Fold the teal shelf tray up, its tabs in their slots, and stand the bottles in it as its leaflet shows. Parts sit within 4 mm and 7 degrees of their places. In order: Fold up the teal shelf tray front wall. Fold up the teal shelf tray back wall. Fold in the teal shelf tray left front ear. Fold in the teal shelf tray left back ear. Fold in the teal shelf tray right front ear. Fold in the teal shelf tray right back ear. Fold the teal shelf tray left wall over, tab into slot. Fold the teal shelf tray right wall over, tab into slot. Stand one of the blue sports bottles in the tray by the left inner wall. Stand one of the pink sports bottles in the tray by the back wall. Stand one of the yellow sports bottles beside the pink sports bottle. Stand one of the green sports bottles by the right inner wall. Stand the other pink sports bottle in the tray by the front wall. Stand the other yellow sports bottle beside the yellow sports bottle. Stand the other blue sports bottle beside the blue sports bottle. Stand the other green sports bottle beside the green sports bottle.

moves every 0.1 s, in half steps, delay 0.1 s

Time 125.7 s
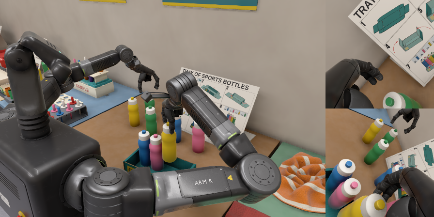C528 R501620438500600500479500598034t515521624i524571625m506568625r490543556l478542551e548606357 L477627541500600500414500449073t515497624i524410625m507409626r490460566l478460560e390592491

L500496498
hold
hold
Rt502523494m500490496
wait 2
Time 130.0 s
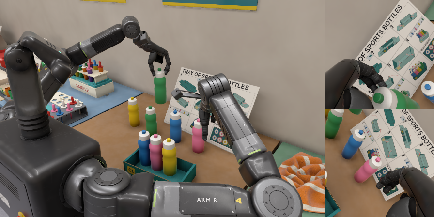C528 R534617427499600500516500599073t515503624i524591626m506591625r490540565l479539559e550605338 L495593502500600501407500462035t515480624i524430625m506431625r490457556l478458551e399573485

R588482462500522498500 L542498392498506500500e535480481
R568484472500518498500 L540498394500506500500
R538490484 L540498392500506500500t502475493
R511494496 L540496394498506498500t502476494i499513497m500511496
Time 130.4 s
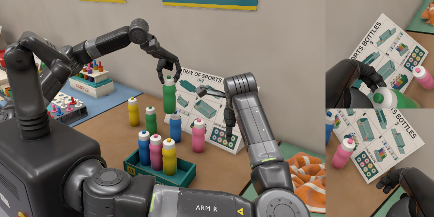C528 R551614420500600500530500595073t515503624i524591626m506591625r490540566l479539559e549604329 L504593479499600500406500466035t515480624i524430625m506431625r490457556l478458551e406570481

L540496394498506498500
L540498392500506498500e550480464
L538500393500506500500t502477495i498512497m500510497
L536508393500508500500t502478495
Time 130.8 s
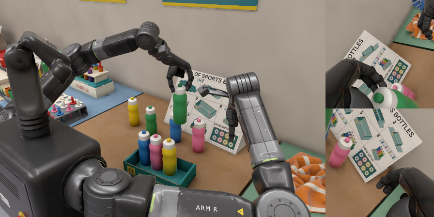C528 R552614420500600500531500595073t515503624i524591626m506591625r490540566l479539559e549603329 L514593457500600500405500470035t515480624i524431626m506430625r490457556l478458551e416567475

L523530402500508498500
L507556413500506498500t502479495i498511497
L489580433498506500500
L478592449498506500500e506530511
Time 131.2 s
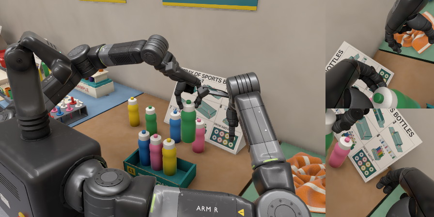C528 R552614420500600500530500595073t515503624i524591626m506591625r490540566l479539559e549603329 L519601437500600500403500475035t515480624i524430626m506430625r490457556l478458551e425567469

L474590462500506500500t502477494i498512497
L476572470500504498500
L484544481
R498498498 L493514493500502500500t502476494i499513497m500511496
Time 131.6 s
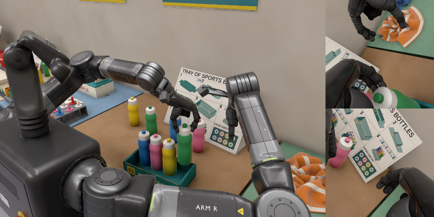C528 R552614420500600500530500595073t515503624i524591626m506591625r490540566l479539559e549603329 L514619430501600499402500478035t515480624i524430625m506430626r490457556l478458551e426573472

hold
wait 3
R496496501 L496498501t502477494
hold
R496496501
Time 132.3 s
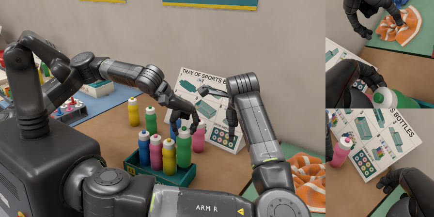C528 R552614420500600500530500595073t515503624i524591626m506591625r490540566l479539559e549603329 L514619430500600500402500479035t515480624i525430626m506430625r490457556l478458551e426574473

L496498501
R496498501
hold
L494500503
L491506506
L489518506
